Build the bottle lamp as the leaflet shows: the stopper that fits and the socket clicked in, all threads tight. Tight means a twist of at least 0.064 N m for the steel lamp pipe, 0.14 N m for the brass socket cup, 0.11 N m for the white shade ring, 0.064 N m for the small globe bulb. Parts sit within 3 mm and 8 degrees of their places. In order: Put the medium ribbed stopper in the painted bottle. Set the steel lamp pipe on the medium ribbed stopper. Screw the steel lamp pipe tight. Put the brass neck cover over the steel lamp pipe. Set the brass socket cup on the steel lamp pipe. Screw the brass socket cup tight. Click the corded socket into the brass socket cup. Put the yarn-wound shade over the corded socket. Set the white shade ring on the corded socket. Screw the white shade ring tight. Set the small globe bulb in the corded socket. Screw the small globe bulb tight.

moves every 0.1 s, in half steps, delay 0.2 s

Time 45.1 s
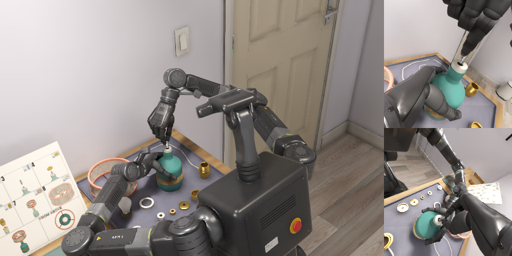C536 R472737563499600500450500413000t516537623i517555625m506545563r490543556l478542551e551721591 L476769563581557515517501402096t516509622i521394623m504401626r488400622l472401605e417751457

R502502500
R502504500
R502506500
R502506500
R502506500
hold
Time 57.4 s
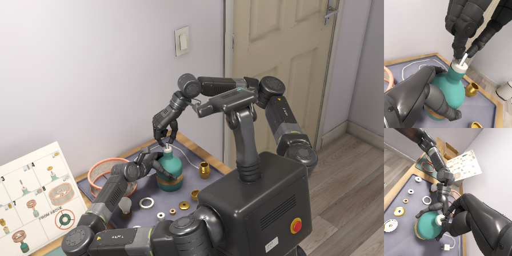C536 R473739563500600500414500448007t515531624i516562625m506544574r490540566l478539560e567710593 L476769563581557515517501402096t516509622i521395623m504401626r488400622l472401605e417751457

R502498498502384502500i500496500
R502498498502390502500t500503500i500496500e403502460
R502500498502432500500t500503500i500496500
R502498498502476500500t500501500i500498499
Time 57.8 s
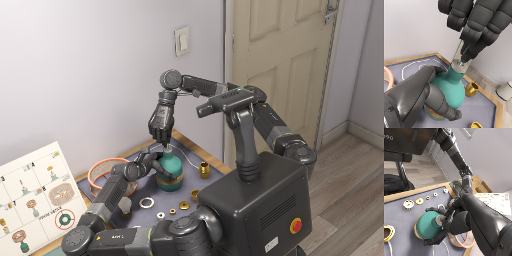C536 R473739562499600500475500403001t515535624i516558625m506544574r490540566l478539560e550717590 L476769563581557515517501402096t516509622i521395623m504401626r488400622l472401605e417751457

R504498499502504500500t501506498i501494498m500500498r500500499l501500499
R504498499500518500500t501512496i502489496m500500497r500500497l501500497
R502498500500550500500t501514495i502487495m500500497
R502498502500586500500i502487495m500500497r500500497l501500497e574498530
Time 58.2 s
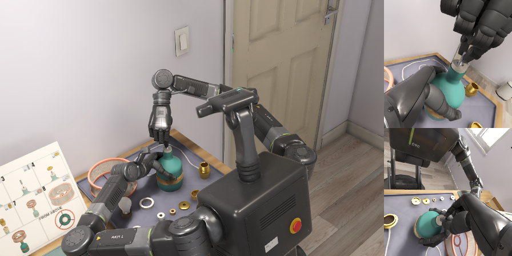C536 R473739562500600500492500400000t515536624i516556625m506544573r490540565l479539559e543716587 L476769563581557515517501402096t516509622i521395623m504401626r488400622l472401605e417751457

R504498501500606500500t502514495m500500497r500500497l501500497
R504498501500612500500m500500497e592476525
R502498500498612502500m500500497r500500497l500500498
R502498500498612502500
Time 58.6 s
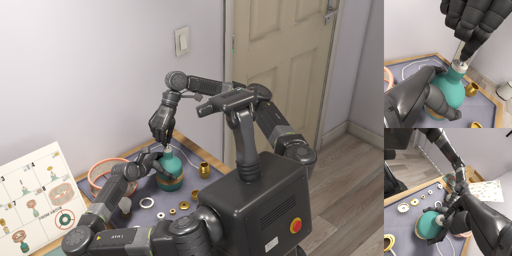C536 R473740562500600500440501420000t514537624i516555625m507544569r490540561l479539555e555716592 L476769563581557515517501402096t516509622i521394623m504401626r488400622l472401605e417751457

R502498500500612502500t504513496m500500497r500501497l500501498
R502498500500608500500e522438487
R502498498500608500500m500500497
R502498498498608500500m500500497r500501499l500501499
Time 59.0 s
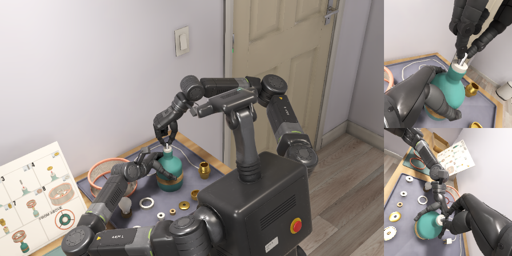C536 R473740563500600501401500483000t514537624i516555625m507544566r490541558l479540553e568708593 L476769563581557515517501402096t516509622i521395623m504401626r488400622l472401605e417751457

R502498498498612500500e458436468
R502498498500612500500
R502498498500614500500m500501499r499501499l500501499e423438450
R502498498500612500500
